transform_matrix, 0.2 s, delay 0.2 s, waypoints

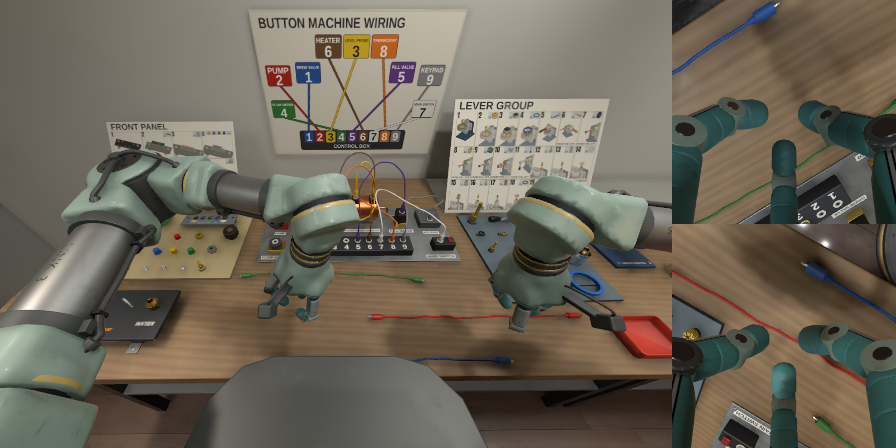R 319 -332 140, -2 -29 -96, 7 95 -29, 23, tips 0 -20 146, 17 10 146, -17 9 147. L 340 74 138, 2 25 -97, -2 97 25, 24, tips 0 20 147, 18 -11 147, -18 -10 147. Base. Head 0 42. Camera 108 -2 549, 74 0 -68, 0 -100 0
right matrix: -0.997 0.070 -0.016 0.319 0.071 0.954 -0.292 -0.332 -0.005 -0.293 -0.956 0.140; gripper: 0.023; thumb: 0.000 -0.020 0.146; index: 0.017 0.010 0.146; middle: -0.017 0.009 0.147
left matrix: -0.999 -0.024 0.023 0.340 -0.018 0.968 0.249 0.074 -0.028 0.249 -0.968 0.138; gripper: 0.024; thumb: 0.000 0.020 0.147; index: 0.018 -0.011 0.147; middle: -0.018 -0.010 0.147
base: 0.000 0.000 0.000
head: -0.001 0.741

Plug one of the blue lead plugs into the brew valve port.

right matrix: -0.997 0.069 -0.018 0.313 0.071 0.954 -0.292 -0.329 -0.002 -0.292 -0.956 0.139; gripper: 0.022; index: 0.016 0.010 0.146; middle: -0.016 0.010 0.146
left matrix: -1.000 0.027 0.012 0.318 0.029 0.956 0.292 0.091 -0.003 0.292 -0.956 0.139; gripper: 0.025; index: 0.018 -0.011 0.146
base: 0.000 0.000 -0.001
head: -0.003 0.741
